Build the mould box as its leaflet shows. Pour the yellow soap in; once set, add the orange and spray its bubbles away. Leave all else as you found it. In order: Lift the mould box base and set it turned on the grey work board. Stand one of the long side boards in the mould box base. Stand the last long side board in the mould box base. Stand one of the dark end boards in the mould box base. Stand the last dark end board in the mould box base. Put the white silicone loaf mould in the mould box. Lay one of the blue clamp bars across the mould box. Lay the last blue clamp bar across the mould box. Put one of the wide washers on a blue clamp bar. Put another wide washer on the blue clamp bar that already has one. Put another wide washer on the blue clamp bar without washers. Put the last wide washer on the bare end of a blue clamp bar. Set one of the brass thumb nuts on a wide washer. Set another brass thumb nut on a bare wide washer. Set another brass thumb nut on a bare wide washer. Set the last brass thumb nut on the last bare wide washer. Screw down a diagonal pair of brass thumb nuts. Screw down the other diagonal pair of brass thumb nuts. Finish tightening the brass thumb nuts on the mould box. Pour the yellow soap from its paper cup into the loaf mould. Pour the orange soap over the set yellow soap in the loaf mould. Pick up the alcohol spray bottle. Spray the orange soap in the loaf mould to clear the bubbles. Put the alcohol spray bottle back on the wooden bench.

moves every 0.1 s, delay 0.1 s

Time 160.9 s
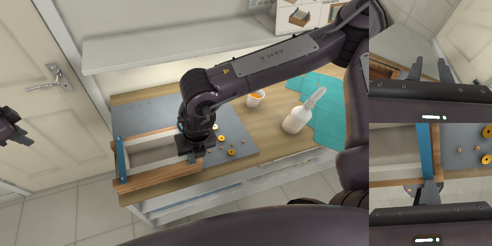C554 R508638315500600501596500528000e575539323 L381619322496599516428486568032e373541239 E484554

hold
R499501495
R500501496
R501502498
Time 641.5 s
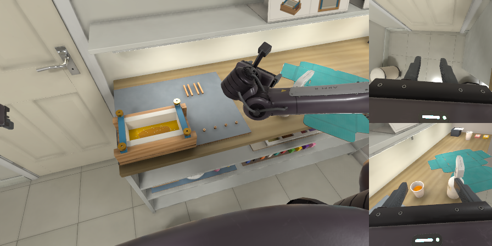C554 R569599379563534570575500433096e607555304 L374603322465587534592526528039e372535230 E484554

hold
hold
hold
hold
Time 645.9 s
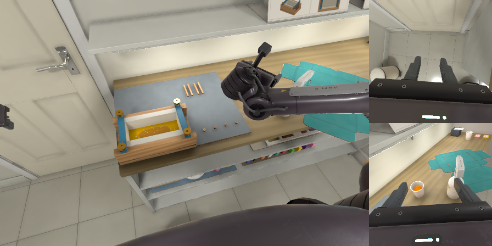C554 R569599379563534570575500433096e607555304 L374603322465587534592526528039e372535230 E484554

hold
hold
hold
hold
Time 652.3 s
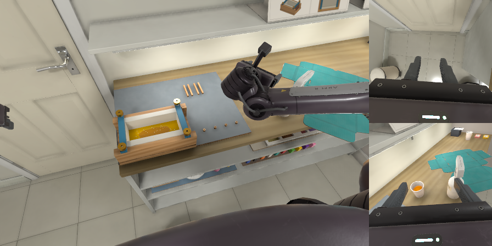C554 R569599379563534570575500433096e607555304 L374603322465587534592526528039e372535230 E484554

hold
hold
hold
hold
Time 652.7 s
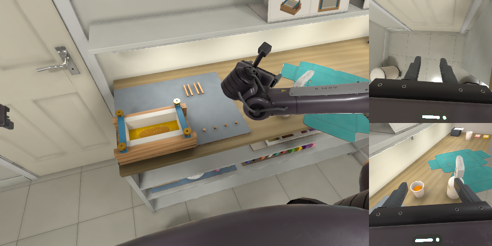C554 R569599379563534570575500433096e607555304 L374603322465587534592526528039e372535230 E484554

hold
hold
hold
hold
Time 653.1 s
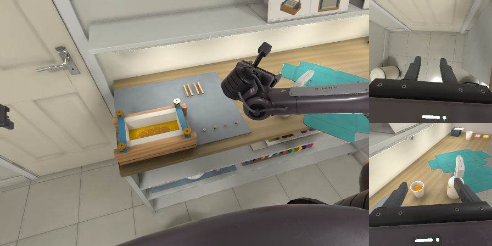C554 R569599379563534570575500433096e607555304 L374603322465587534592526528039e372535230 E484554

hold
hold
hold
hold
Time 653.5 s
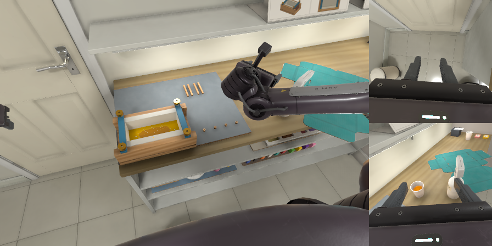C554 R569599379563534570575500433096e607555304 L374603322465587534592526528039e372535230 E484554

hold
hold
hold
hold
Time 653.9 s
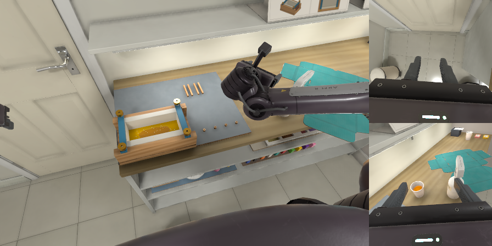C554 R569599379563534570575500433096e607555304 L374603322465587534592526528039e372535230 E484554

hold
hold
hold
hold
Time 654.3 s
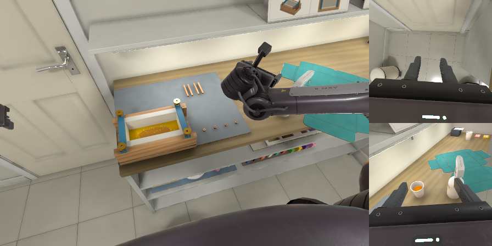C554 R569599379563534570575500433096e607555304 L374603322465587534592526528039e372535230 E484554

hold
hold
hold
hold
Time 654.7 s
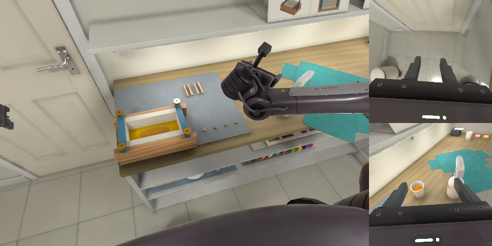C554 R569599379563534570575500433096e607555304 L374603322465587534592526528039e372535230 E484554

hold
hold
hold
hold
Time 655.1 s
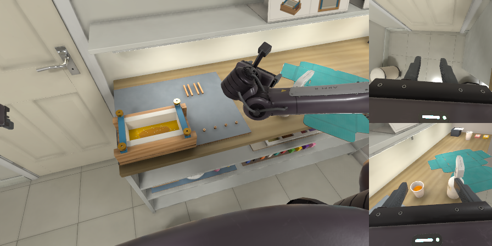C554 R569599379563534570575500433096e607555304 L374603322465587534592526528039e372535230 E484554

hold
hold
hold
hold
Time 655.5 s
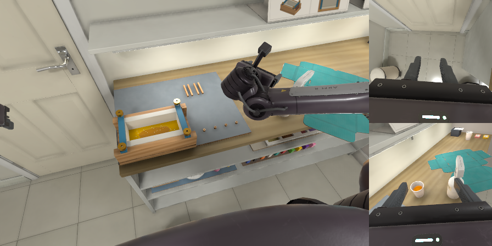C554 R569599379563534570575500433096e607555304 L374603322465587534592526528039e372535230 E484554

hold
hold
hold
hold
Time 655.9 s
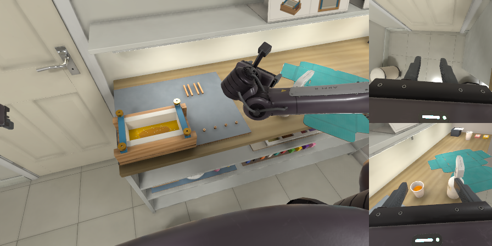C554 R569599379563534570575500433096e607555304 L374603322465587534592526528039e372535230 E484554

hold
hold
hold
hold
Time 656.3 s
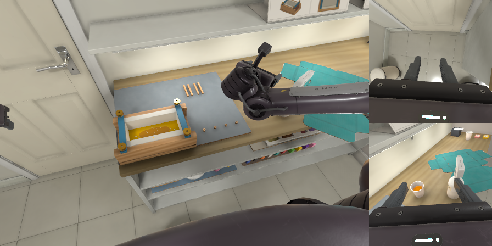C554 R569599379563534570575500433096e607555304 L374603322465587534592526528039e372535230 E484554

hold
hold
hold
hold
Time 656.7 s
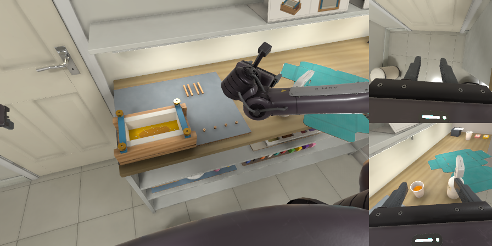C554 R569599379563534570575500433096e607555304 L374603322465587534592526528039e372535230 E484554

hold
hold
hold
hold
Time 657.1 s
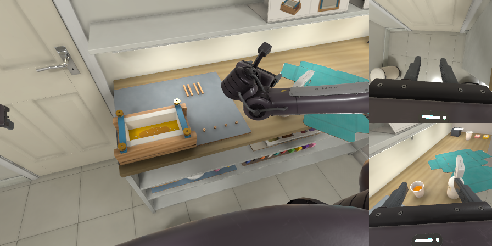C554 R569599379563534570575500433096e607555304 L374603322465587534592526528039e372535230 E484554

hold
hold
hold
hold
